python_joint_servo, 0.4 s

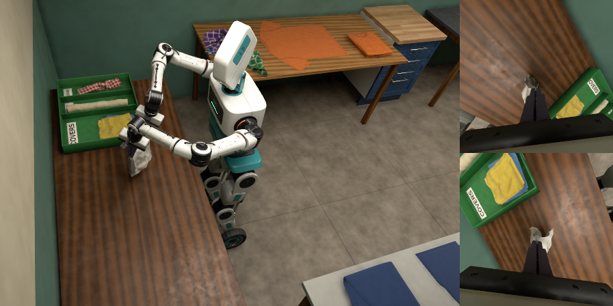R joints 113 15 -105 93 97 -80 20, 502 -39 245, 25 -6 -97, -79 57 -24, 2. L joints 103 23 -98 72 107 -76 -78, 581 70 247, 12 -24 -96, 79 -57 24, 3. Torso joints 395. Base. Camera 687 1254 1606, -31 -59 -74, -93 34 12
right.servo_j([1.973, 0.265, -1.829, 1.620, 1.691, -1.400, 0.355])
right.gripper.move(0.002)
left.servo_j([1.806, 0.402, -1.713, 1.261, 1.862, -1.325, -1.370])
left.gripper.move(0.003)
torso.move(0.395)
base.move(0.000, 0.000, 0.000)

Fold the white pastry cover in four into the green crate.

right.servo_j([1.975, 0.306, -1.835, 1.632, 1.614, -1.368, 0.164])
right.gripper.move(0.000)
left.servo_j([1.836, 0.467, -1.731, 1.410, 1.771, -1.218, -1.108])
left.gripper.move(0.000)
